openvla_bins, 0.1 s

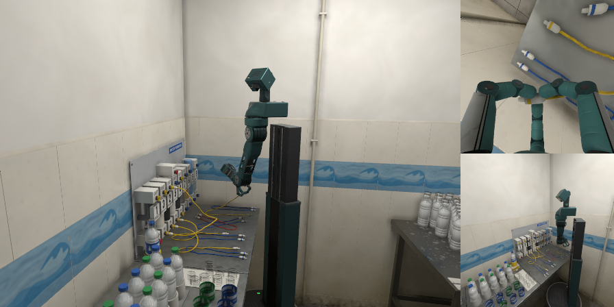R 102 304 2131, 28 90 34, -95 22 20, 11, tips 0 -11 135, 10 6 135, -17 10 135. Base. Camera 849, 1 -98 -20

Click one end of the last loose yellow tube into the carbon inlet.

124 107 123 129 114 121 1 128 128 128 128 128 128 128 128 128 128 128 128
